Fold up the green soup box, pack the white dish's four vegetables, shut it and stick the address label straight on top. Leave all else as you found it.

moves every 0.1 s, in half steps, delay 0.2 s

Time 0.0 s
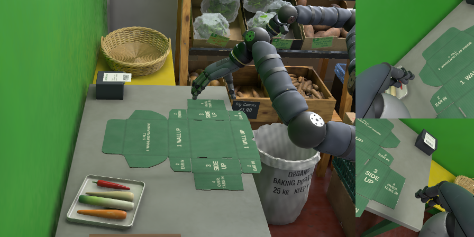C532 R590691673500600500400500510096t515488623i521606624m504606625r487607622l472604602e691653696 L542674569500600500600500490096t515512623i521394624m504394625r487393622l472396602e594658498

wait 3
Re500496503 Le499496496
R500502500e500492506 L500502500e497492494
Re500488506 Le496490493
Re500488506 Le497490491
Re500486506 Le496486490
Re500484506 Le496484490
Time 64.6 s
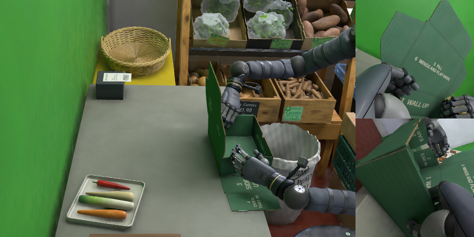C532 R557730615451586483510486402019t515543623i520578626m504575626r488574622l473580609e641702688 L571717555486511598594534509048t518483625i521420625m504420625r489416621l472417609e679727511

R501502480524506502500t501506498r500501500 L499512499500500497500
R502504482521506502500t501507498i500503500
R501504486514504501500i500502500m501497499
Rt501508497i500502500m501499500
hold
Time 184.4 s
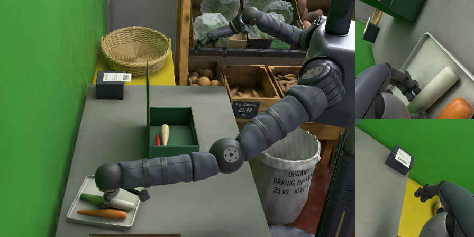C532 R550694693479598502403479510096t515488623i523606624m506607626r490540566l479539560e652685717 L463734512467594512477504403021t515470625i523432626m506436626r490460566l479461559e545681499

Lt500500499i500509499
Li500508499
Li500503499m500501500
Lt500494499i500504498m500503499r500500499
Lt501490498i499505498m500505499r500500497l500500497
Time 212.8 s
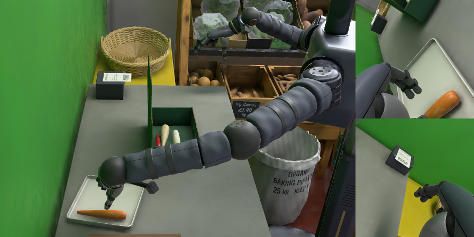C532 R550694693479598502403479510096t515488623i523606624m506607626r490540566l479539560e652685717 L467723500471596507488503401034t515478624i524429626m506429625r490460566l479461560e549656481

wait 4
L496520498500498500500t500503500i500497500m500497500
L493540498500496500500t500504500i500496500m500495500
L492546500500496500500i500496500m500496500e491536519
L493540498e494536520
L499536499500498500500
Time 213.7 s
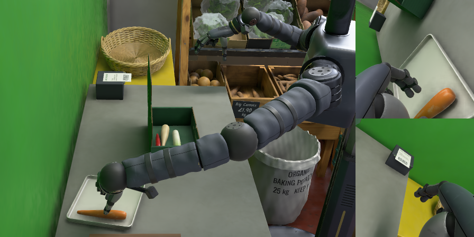C532 R550694693479598502403479510096t515488623i523606624m506607626r490540566l479539560e652684717 L466730500471596506491504400042t515481624i524425626m507424625r490460566l479461560e547661484

L501526499
L501514501
hold
hold
L499504499
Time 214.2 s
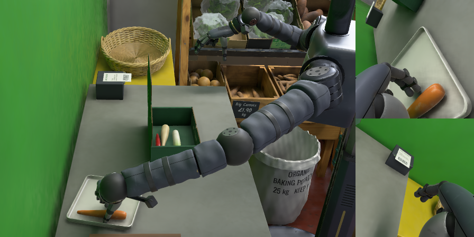C532 R550694693479598502403479510096t515488623i523606624m506607626r490540566l479539560e652684716 L466735500471596506491504400042t515482624i523425625m507424625r490460566l479461560e547665487

hold
Li501499500
hold
Lt500499500m500501500
Lt500495500i500504500m500505500
hold
Lt500495500m500505500
Lt500496500i500505500m500505500
Lt500497500m500505500
Lt500496500i500505500m500505500
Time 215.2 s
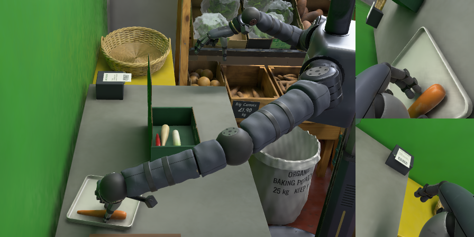C532 R550694693479598502403479510096t515488623i523606624m506607626r490540566l479539560e652684716 L466735500471596506491504400032t515476624i524427625m506431625r490460566l479461560e546665487

Lt500496500i500505500m500505500
Lt500496500i500505500m500505500
Lt500496500i500506500m500505500
Lt500496500i500506500m500505500
Lt500501500i500507500m500501500
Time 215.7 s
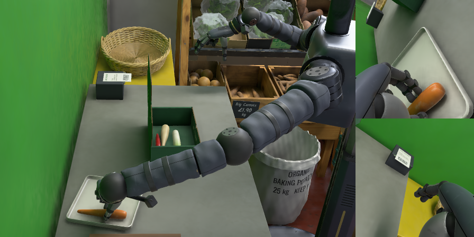C532 R550694693479598502403479510096t515488623i523606624m506607626r490540566l479539560e652684716 L466734500471596507491504400022t515471624i524431626m506438626r490460566l479461560e546665487

Li500507500
Li500507499
Li500508499
Li500508500
Lt500497499i500502499m500502499
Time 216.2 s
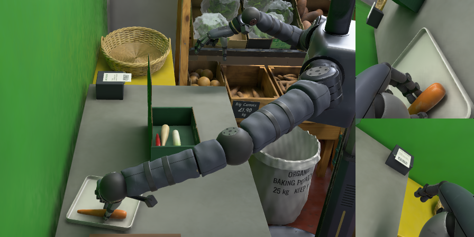C532 R550694693479598502403479510096t515488623i523606624m506607626r490540566l479539560e652684716 L466734500471595507491504400019t515473625i524439626m507439626r490460566l479461560e546665487

Lt501492498i499502498m500504498r500500499l500500499
Lt501487497i499503497m499505498r500500497l500500497
Lt502487497i499506498m499505498l501500497
Lt501488497r500500497
Lr500500497l501499497
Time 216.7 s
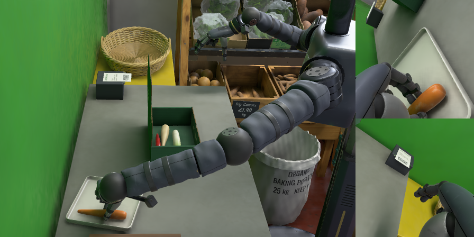C532 R550694693479598502403479510096t515488623i523606624m506607626r490540566l479539560e652684716 L466734500471596506491504400016t515471624i523440625m506440625r490460564l479461557e546665487

L500506497
Lr500500497
Lr500500497l500500498
hold
Lr500499497l500500498
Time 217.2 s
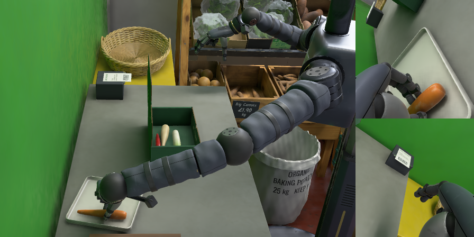C532 R550694693479598502403479510096t515488623i523606624m506607626r490540566l479539560e652684716 L466734500471595506491504400016t515471624i523440625m506441625r490460560l479460554e546665487

hold
hold
Lr499499499l500499499
hold
hold
Lr500498499l500499499
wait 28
L499480499
L500450500
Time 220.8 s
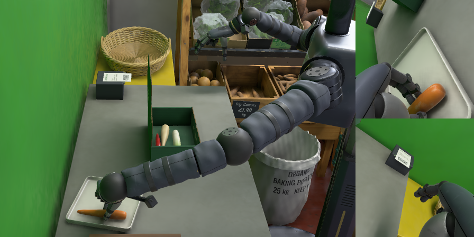C532 R550694693479598502403479510096t515488623i523606624m506607626r490540566l479539560e652684716 L466734500471596506491504400016t515471624i523440625m506441625r490457556l478458550e546665487

L500412500t501491498
L506392503500498500500t501492498i499505498m500504499
L524404514499490499500t501491498i499506498
L541430527499482499500t501489497m500505498
L551448534500478500500
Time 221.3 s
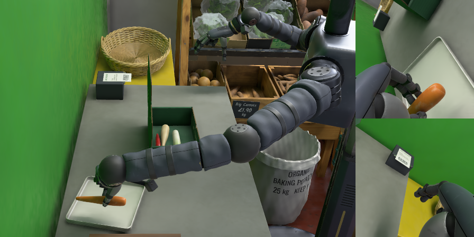C532 R550694693479598502403479510096t515488623i523606624m506607626r490540566l479539560e652684716 L466715501471596505493503400016t515471624i524440625m506441625r490457556l478458550e553655477

L565464544499470499500
L579482555500464497500
L590492564500460497500
L596498569500458497500
L598500570500456497500
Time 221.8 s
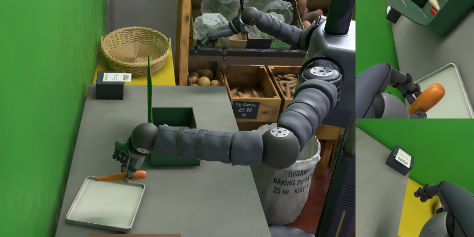C532 R550694693479598502403479510096t515488623i523606624m506607626r490540566l479539560e652684717 L483706511472596495521501402016t515471624i524440625m506441625r490457556l478458550e574649461

L598500570499456496500
L595500570499458496500
L594500571499456493500
L590500577499452490500
Re500502500 L572500592492446480500e401508543
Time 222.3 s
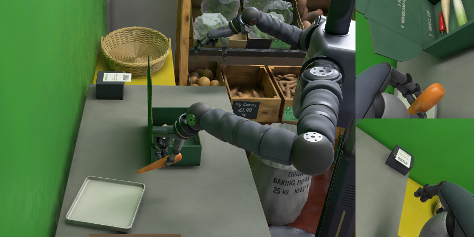C532 R550694693479598502403479510096t515488623i523606624m506607626r490540566l479539560e652684717 L513705531481597483561498421016t515471624i524440625m506441625r490457556l478458550e584648457

L548502608488442473500e338506587
L514504615490442493500e329508615
L491508620495446518500e345516638
L474504619498452521500e368516652
L463504616500454508500e396516659
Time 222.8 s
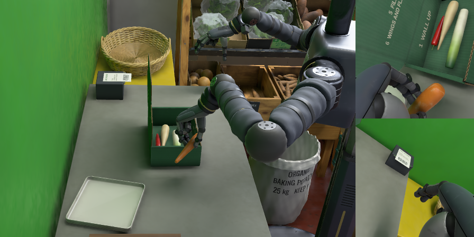C532 R549694693479598502403479510096t515488623i523606624m506607626r490540566l479539560e652684716 L523707559498596472591490460016t515471624i524440625m506441625r490457556l478458550e549651481

L456506612499454501500e423516658
L455508610499456499500e445508649
L459508598499464499500e465494633
L469504578499472499500e479472604
L484498545500484500500e491474560
